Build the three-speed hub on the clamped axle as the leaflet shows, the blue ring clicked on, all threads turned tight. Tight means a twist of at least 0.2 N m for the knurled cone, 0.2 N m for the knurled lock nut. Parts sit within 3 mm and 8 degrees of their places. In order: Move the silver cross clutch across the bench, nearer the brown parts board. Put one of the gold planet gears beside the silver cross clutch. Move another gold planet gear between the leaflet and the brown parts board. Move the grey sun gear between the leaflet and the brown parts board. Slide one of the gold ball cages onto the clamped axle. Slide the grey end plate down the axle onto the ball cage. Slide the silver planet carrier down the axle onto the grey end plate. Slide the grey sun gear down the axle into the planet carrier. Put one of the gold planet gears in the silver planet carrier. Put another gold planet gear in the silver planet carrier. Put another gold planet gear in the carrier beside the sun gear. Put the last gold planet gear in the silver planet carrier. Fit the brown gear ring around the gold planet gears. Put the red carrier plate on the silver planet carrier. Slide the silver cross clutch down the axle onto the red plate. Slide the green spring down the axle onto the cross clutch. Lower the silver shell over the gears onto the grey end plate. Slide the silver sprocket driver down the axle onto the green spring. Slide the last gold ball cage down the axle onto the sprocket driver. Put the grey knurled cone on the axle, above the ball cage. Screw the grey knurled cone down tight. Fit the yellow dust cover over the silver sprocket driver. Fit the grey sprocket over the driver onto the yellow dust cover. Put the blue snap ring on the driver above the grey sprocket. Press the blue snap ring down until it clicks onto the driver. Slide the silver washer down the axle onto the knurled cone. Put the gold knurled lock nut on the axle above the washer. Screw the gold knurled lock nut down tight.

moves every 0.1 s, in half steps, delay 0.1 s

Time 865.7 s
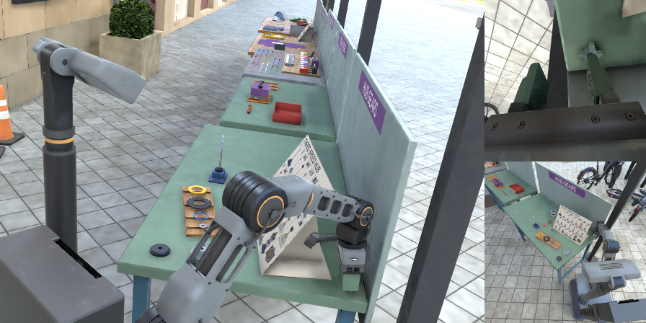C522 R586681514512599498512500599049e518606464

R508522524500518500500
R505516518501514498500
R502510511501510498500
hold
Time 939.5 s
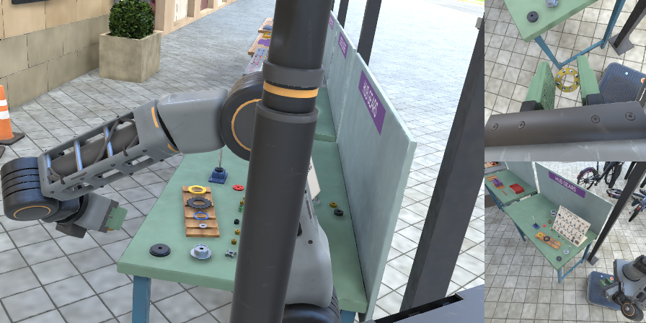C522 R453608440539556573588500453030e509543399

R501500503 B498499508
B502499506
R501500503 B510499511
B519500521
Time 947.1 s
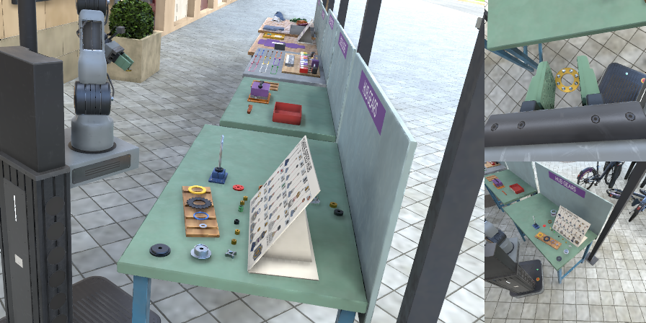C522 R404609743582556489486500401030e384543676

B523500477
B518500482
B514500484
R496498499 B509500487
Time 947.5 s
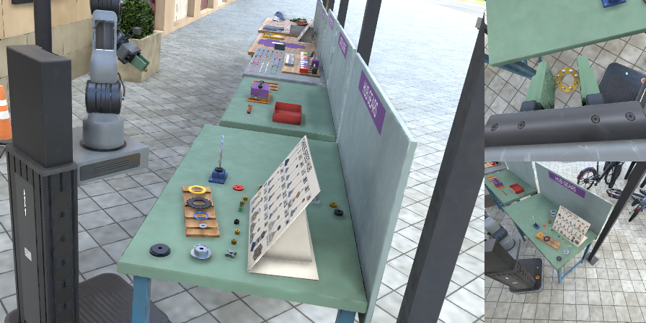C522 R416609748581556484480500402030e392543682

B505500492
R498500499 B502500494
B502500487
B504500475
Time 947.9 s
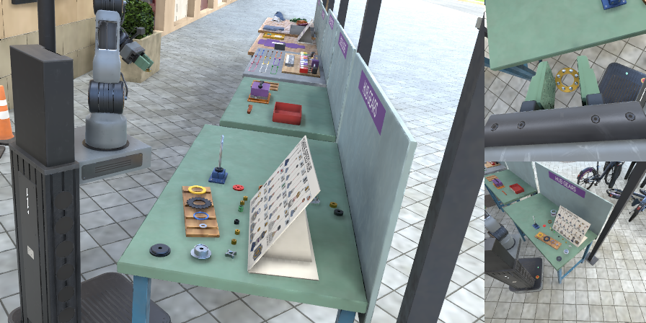C522 R419609748581556482479500402030e394543683

B507500461
R503500499 B509500451
B510499442
B512499435
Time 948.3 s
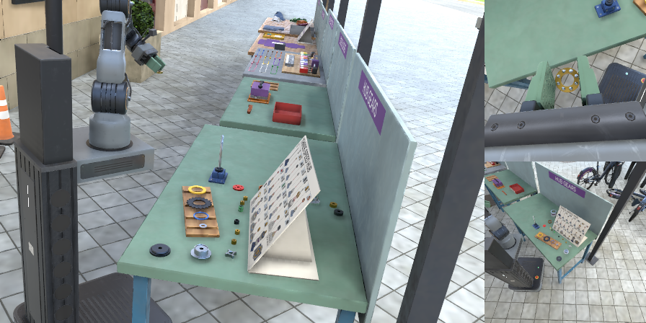C522 R435609745578556471465500406030e401543684

R503500499 B513499428
B514499425
B514499422
B515499421
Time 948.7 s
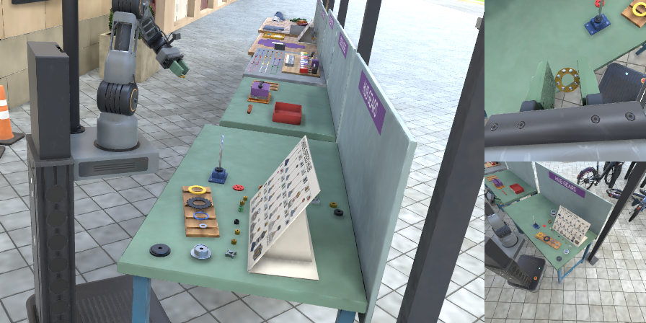C522 R460609736570556455446500416030e413543684

B514499423
B513499427
B512499434
B510499442
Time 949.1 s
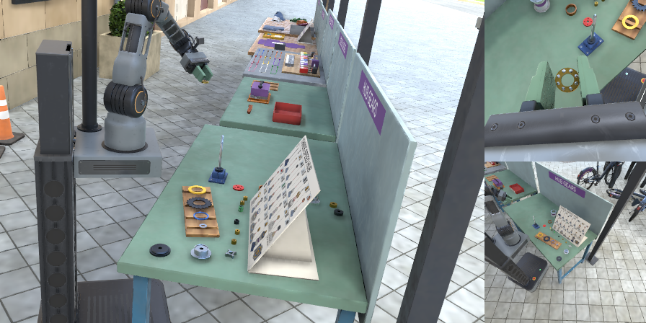C522 R481609722558556441429500430030e424543681

B508499452
R497498501 B506499463
B505499475
R499500502 B502500488
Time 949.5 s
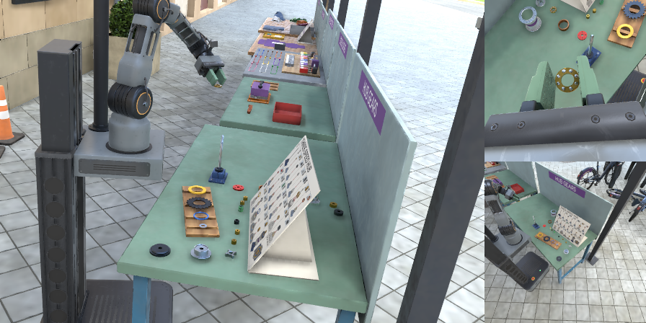C522 R491608713551556435422500438030e430543678

R499500502
hold
hold
hold
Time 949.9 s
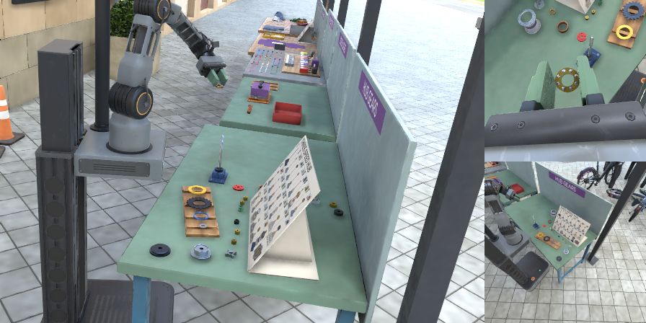C522 R492609713551556435421500438030e430543679

R501488491 B500500500
R501480481
R504504462500504500500
R505540446500506500500
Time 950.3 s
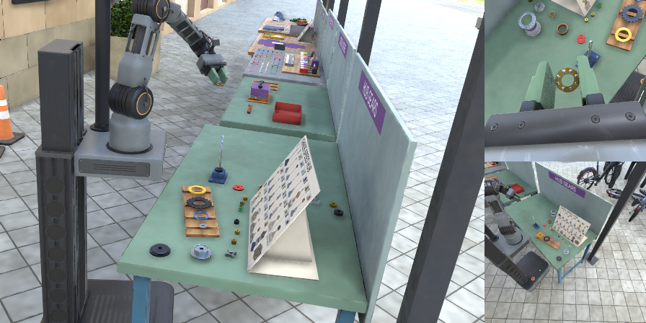C522 R492606711551556435421500438030e429542676

R508568438500508500500
R507582437500510500500
R507588437500512500500
R507588440500510500500
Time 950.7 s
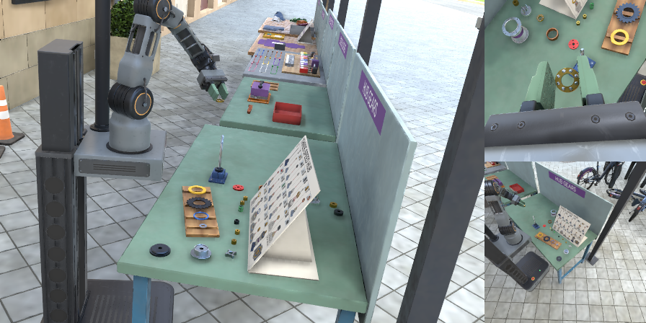C522 R494623696546556431417500445030e432543676

R507578444500508500500
R505568453500508500500
R505550465
R507534476
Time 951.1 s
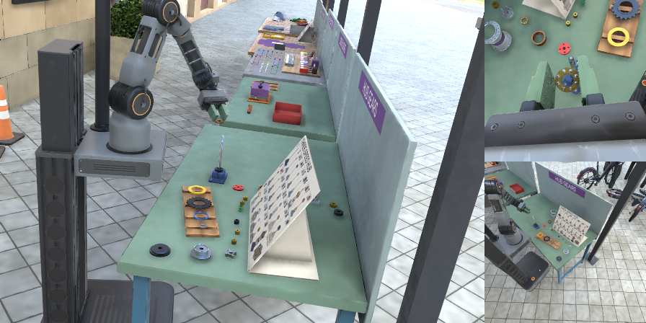C522 R495638686542556428414500450030e438545680

R505518486
hold
hold
hold
hold
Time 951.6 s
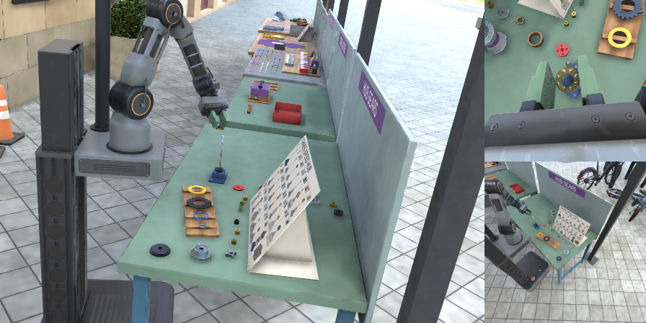C522 R496640684542556428414500449030e440546680

R508500484
R517504468500502500500
R516512465
R512518475
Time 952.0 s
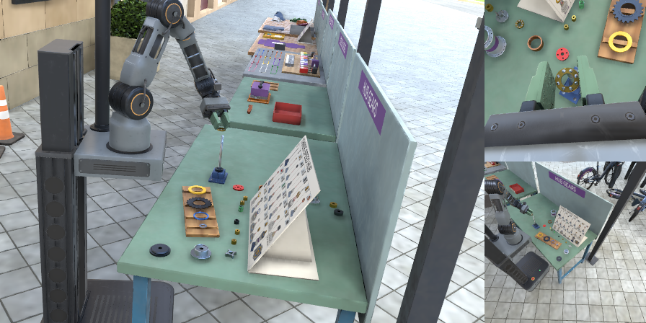C522 R498641679541556428413500450030e441546679

R506520487
R502520494
R500526500
R500536500
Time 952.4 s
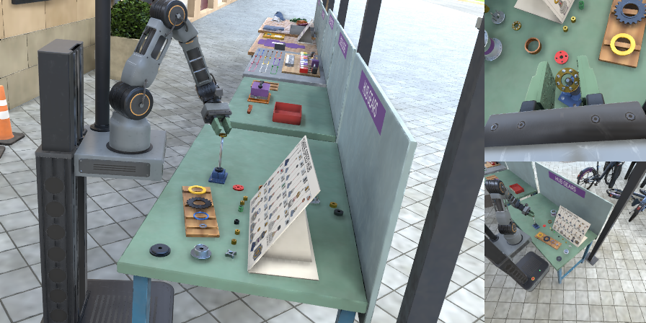C522 R499646677541556428413500450030e444547681

R502554501
R500570500
R502584501
R500590500
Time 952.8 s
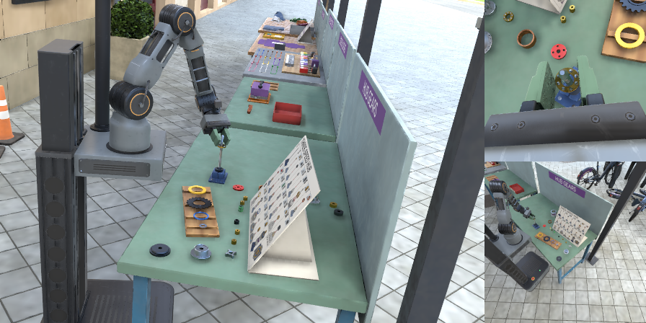C522 R499660678541556428413500450030e453555689

R500584500
R500570500
R500550500
R500532500
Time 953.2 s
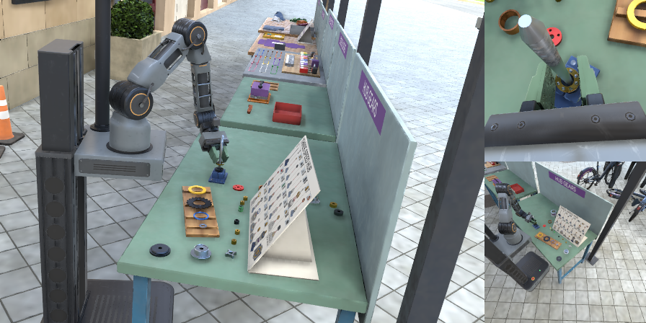C522 R499675677541556428413500450030e462565697

R500514500
hold
R500500500
hold
R500500500500500500512
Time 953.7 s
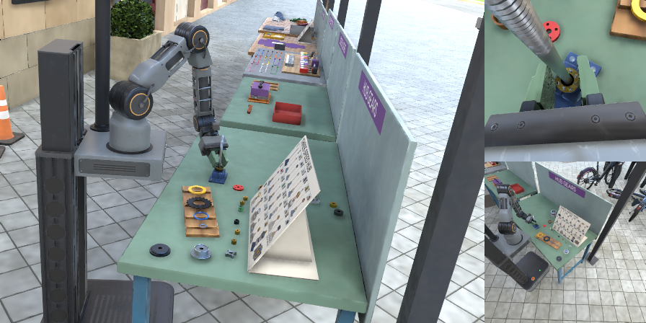C522 R499677678541556428413500450030e462567698

hold
hold
hold
R499496502
R493486514
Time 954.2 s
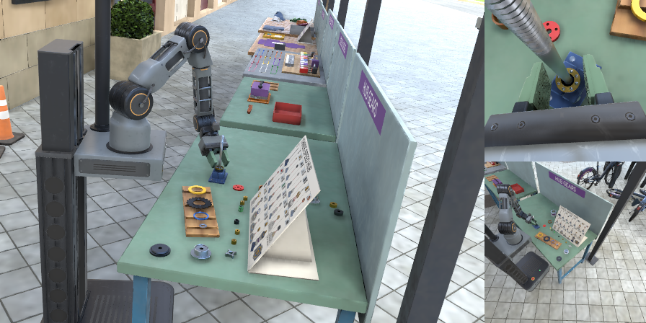C522 R499677678541556428413500451042e462567698

R485476526500500500531
R479468534
R480462533
R488456521500504500500
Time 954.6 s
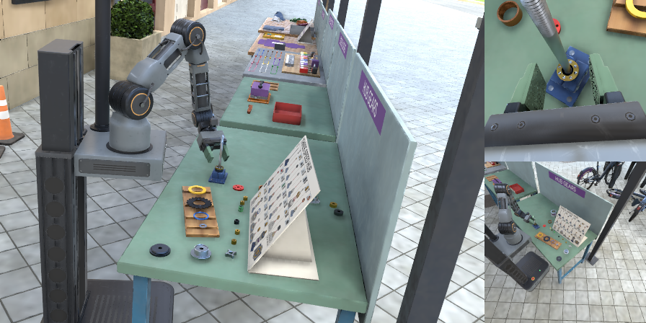C522 R496671683541556428413500450064e456562698

R498448503500508500500
R510432485502512501500
R516418470502516501500
R516416455500518500500
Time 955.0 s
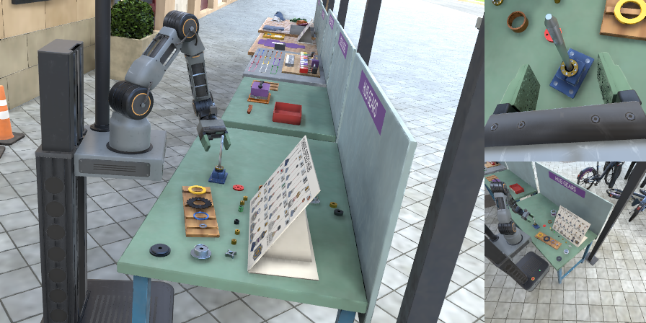C522 R496659683536557426410500456073e451554690

R515422442499520502500
R511434423499526502500
R505446404498530499500
R496464391497530498500
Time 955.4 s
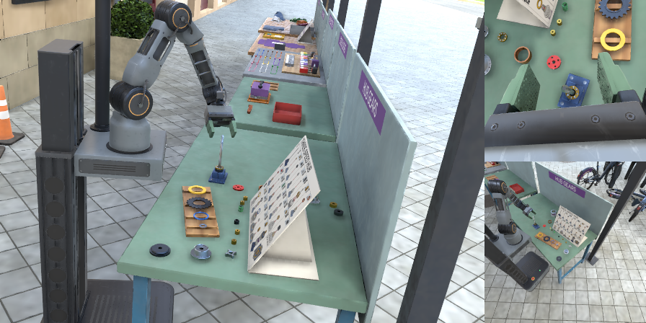C522 R499644669523557421404499471073e446547676

R493480386496528499500
R489492384497528501500
R485500383498528499500
R479506384498526499500
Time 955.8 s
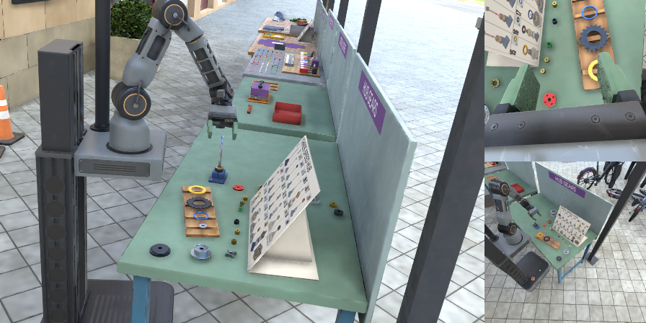C522 R498639646507556417400499492073e446545667

R475512387500522500500
R470522391503516499500
R465530394506512499500
R463538398
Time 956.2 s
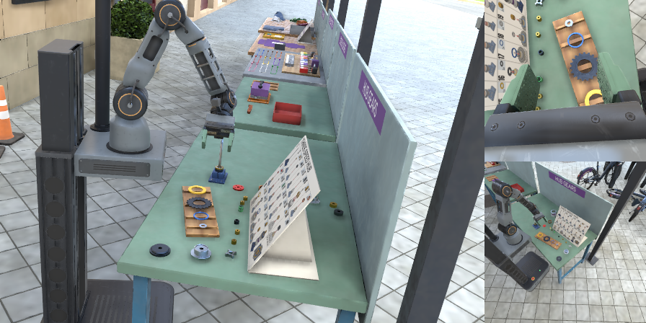C522 R492643622494557418400500506073e447544658

R462542399503502499500
R462544399
R462544399
R461546401500498500500
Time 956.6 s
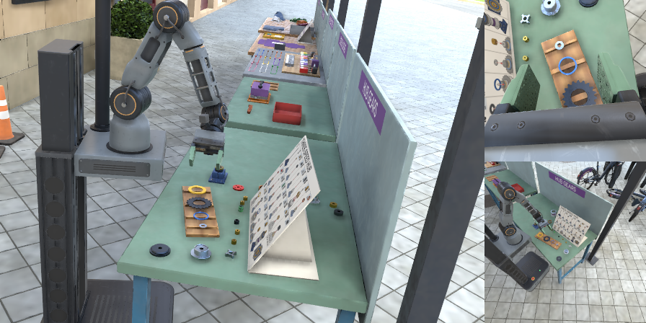C522 R485651600493559419400500509073e451547648

R461546401500496500500
R461546401
R461546401500496500500
R462548402500496500500
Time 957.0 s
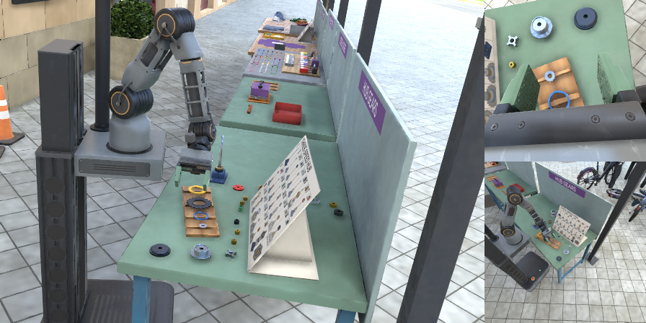C522 R478659582494559419400500508073e454550637

R462548402500494500500
R462552402
R463554405501496498500
R468552415501496498500
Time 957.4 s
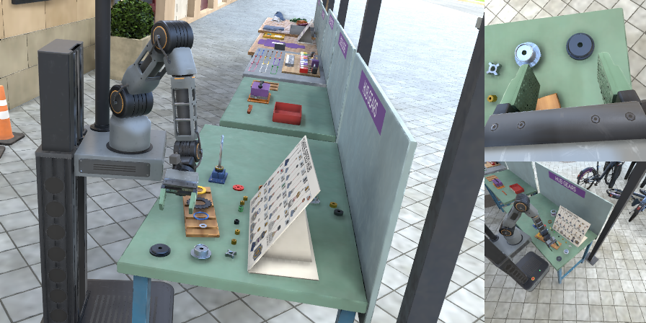C522 R469670559496559419400499505073e453561616

R473548429500496500500
R482544452
R490536472
R495522489
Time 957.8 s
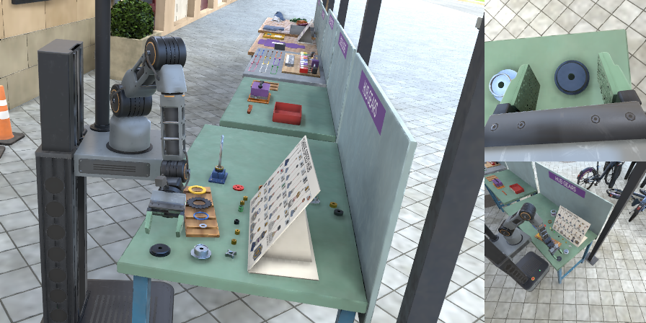C522 R464679545497559419400499503073e452569605

hold
hold
R502500501
hold
hold
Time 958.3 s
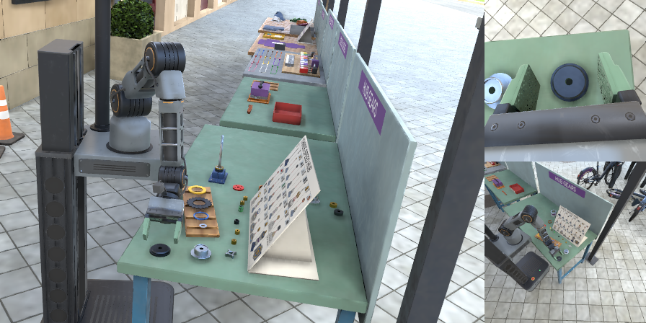C522 R464681545498559419400500503073e452570605

R501514498500498500500
R502528494
R502534494501498498500
R501528498
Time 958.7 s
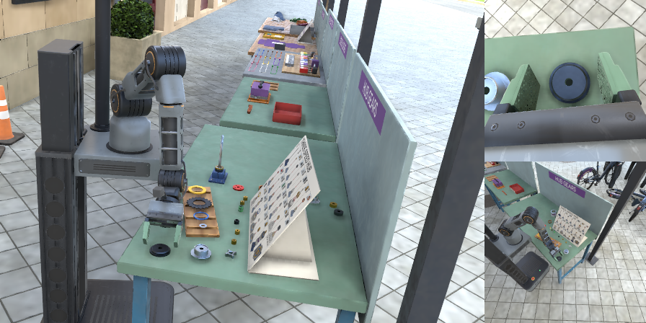C522 R464685544499559419400500502073e453574602

R499516502
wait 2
R500500500500500500494
hold
R501500498500500500494
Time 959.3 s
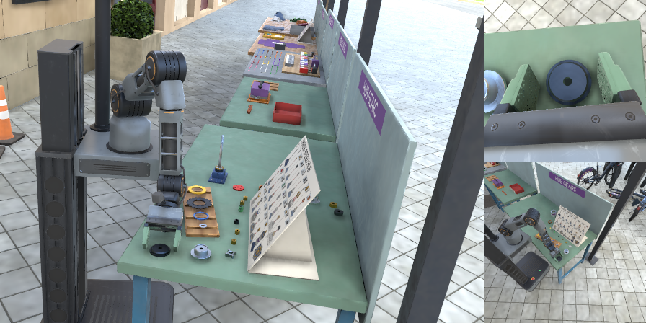C522 R464688544499559419400500501073e453575601

hold
R500500500500500500494
hold
R499500502500500500494
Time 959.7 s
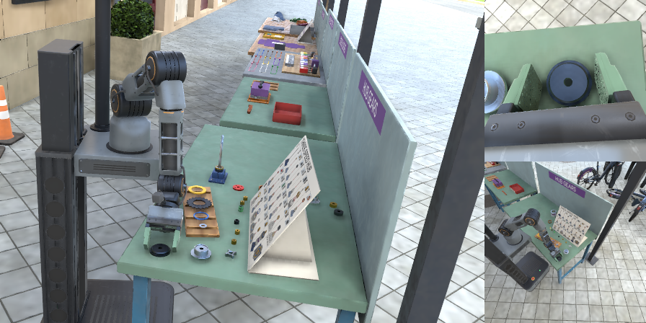C522 R464688544499559419400500501067e453575601

hold
R500500500500500500494
hold
R500500500500500500494
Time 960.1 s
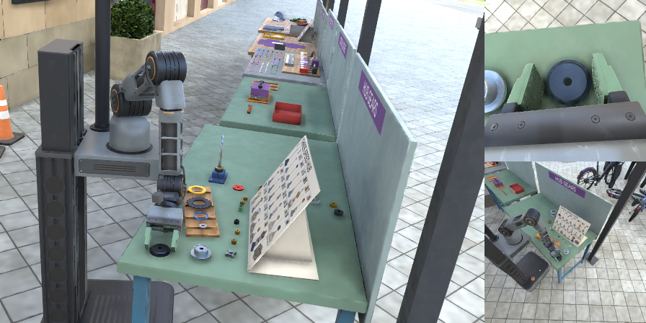C522 R464688544499559419400500501058e453575601

R500500500500500500494
hold
R500500500500500500494
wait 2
R504482505
R509462516
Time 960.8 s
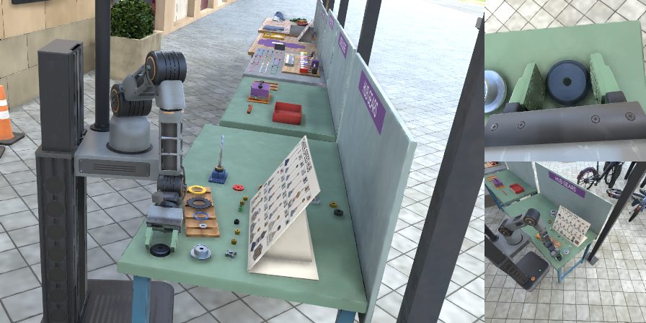C522 R464687544499559419400500501057e453574602

R520442535500498500500
R528436555
R537434571499496502500
R544436581499496502500
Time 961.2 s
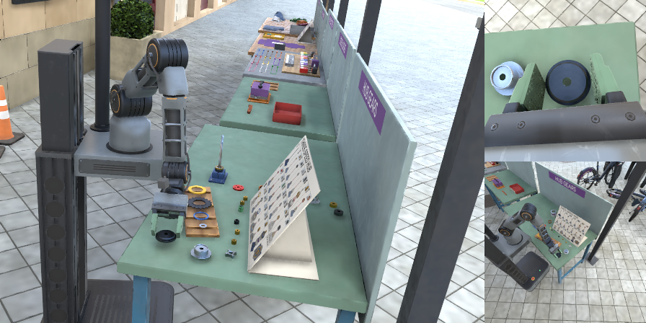C522 R468676552500559419400500500057e454563613

R547440587500494500500
R549442591500494500500
R549446591500494500500
R551448592500494500500
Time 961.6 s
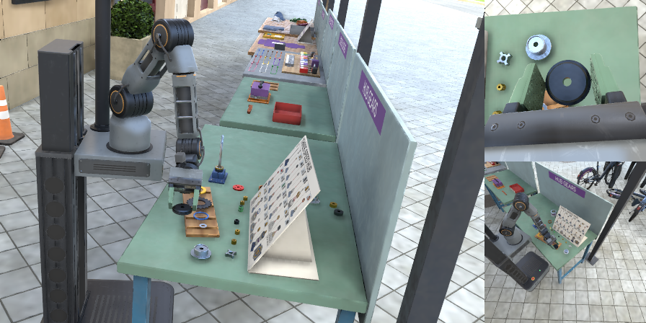C522 R478663571503559419400500496057e454552631

R548450593500494500500
R546452596500494500500
R544456600500494500500
R541460603500494500500
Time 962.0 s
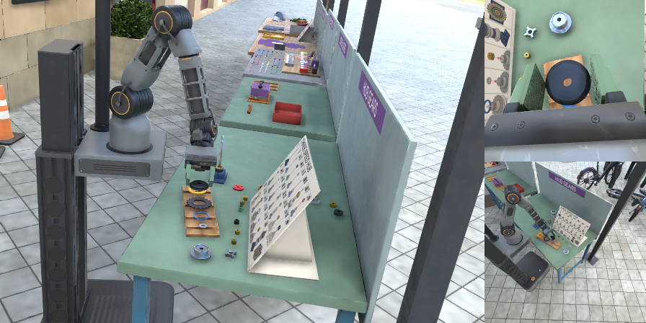C522 R487653591507559419400500492057e449546646

R538462605500494500500
R534466607500494500500
R528470608500494500500
R524474611500494500500
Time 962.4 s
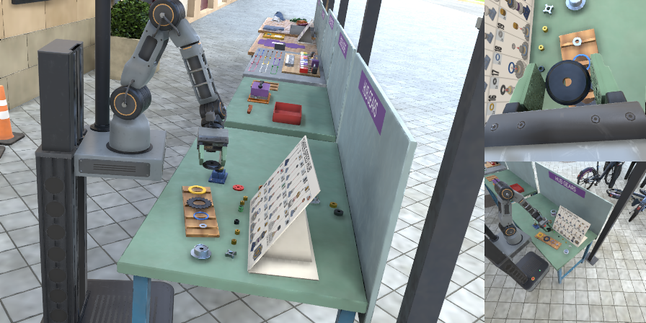C522 R494645613510559420401500487057e444543657

R520478613500494500500
R516482615502494501500
R511486616502494501500
R505490617501494498500
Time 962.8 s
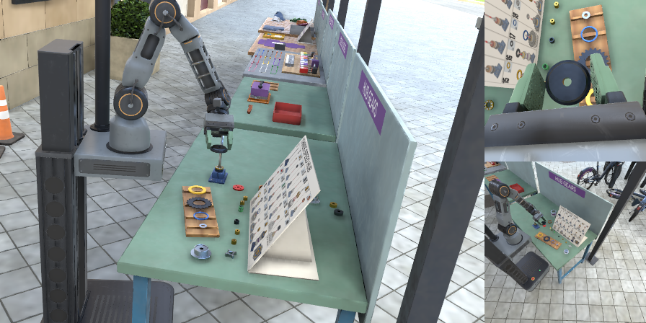C522 R498641637514559420401500483057e442543664

R501496616500494500500
R498498617500494500500
R498498617500496500500
R498500617500496500500
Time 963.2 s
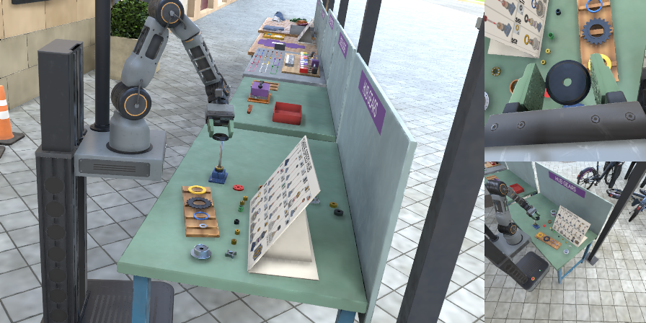C522 R497640661518559421402500478057e443545673

R499504608500496500500
R501506595500496500500
R501508570
R503510546
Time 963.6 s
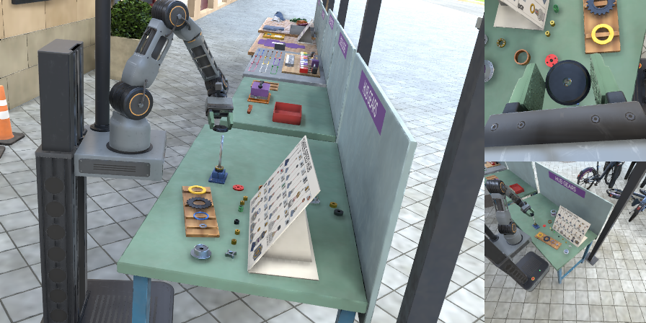C522 R496640682520559421403500476057e445548683

R503508521
R502504508500498500500
R500500500
hold
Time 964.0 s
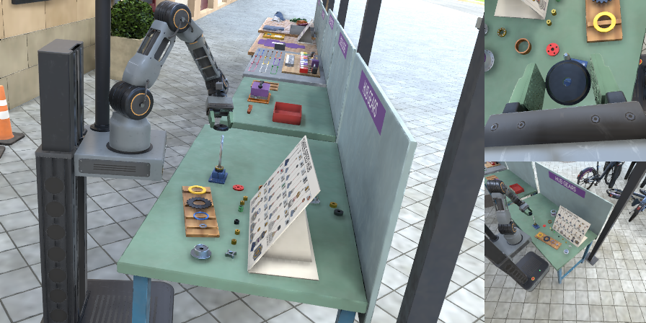C522 R496642687520559422403500475057e446550685

R501498496
R505500482
R509502465500502500500
R509504455
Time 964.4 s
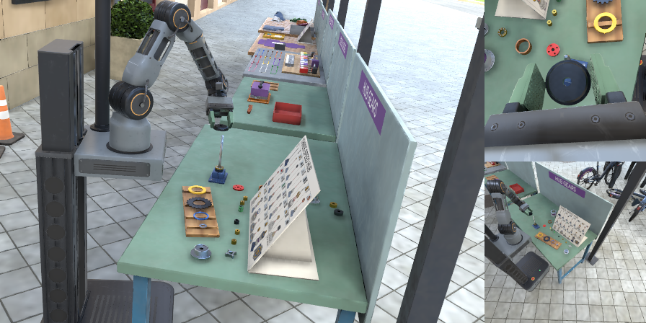C522 R497642684520559422403500475057e446549683

R509508455
R506512470
R505516486
R502522497
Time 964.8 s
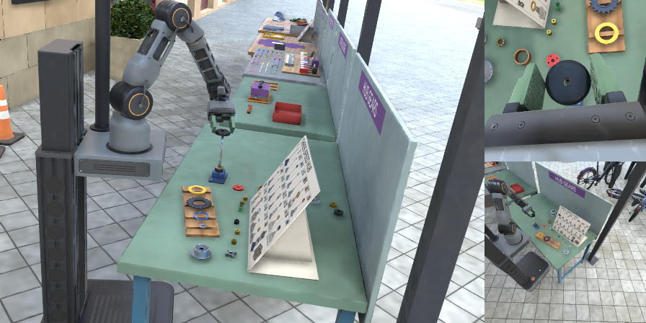C522 R499644677520559422403500476057e448549681

R500528500
R499544502
R500562500
R502580501
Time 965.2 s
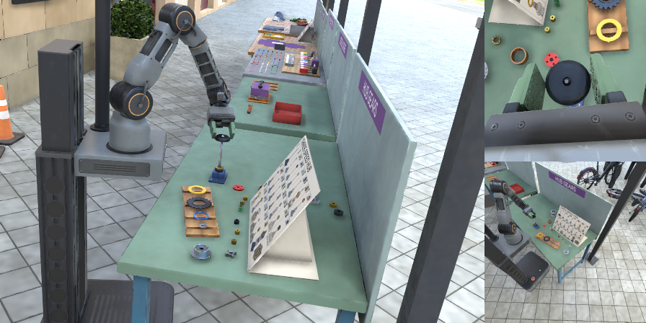C522 R499651676519559421403500476057e453553686

R502588501
R500586500
R500574500
R500552500
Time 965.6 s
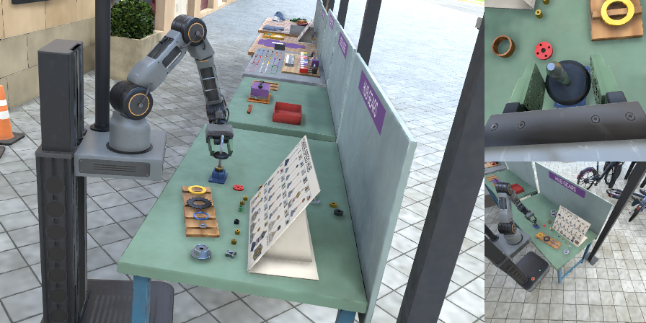C522 R499669676519558421403500476057e463564694

R500532500
R500514500
hold
hold
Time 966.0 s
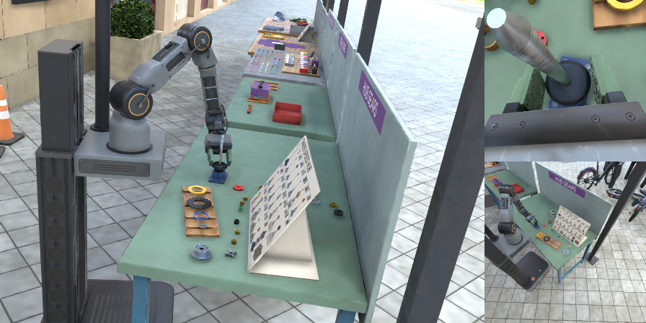C522 R499675676519559421403500476057e465567695

hold
hold
R500498500500500500511
hold
R500500500
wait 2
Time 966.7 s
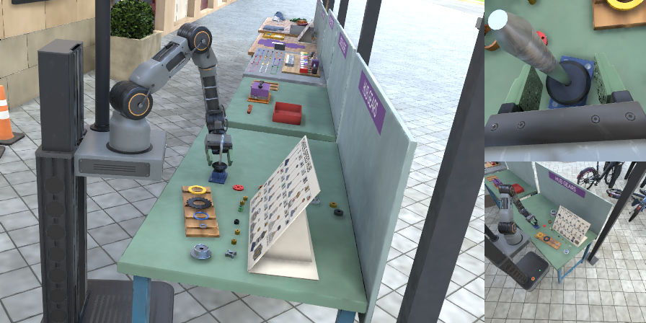C522 R499675676519559421403500476068e465567695

hold
R498494506
R495482518
R493470532500500500495
R490464539
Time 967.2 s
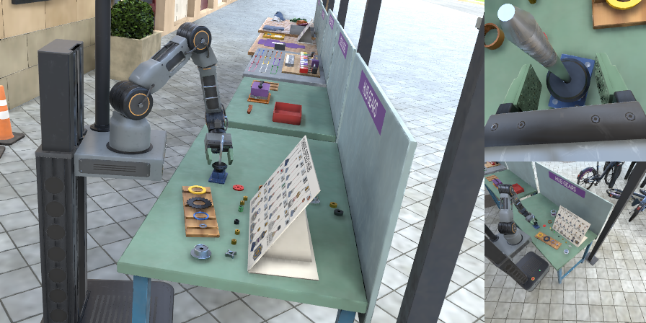C522 R498673679520559421403500476068e462565696

R497466539500498500500
R511470537500494500500
R532472534500490500500
R556472538500484500500
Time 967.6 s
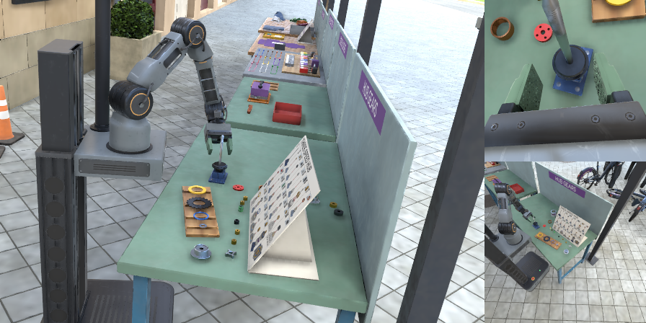C522 R499666687522559422404500473063e459563696

R577474536500480500500
R595476528500474500500
R606480511500472500500
R611484493500468500500
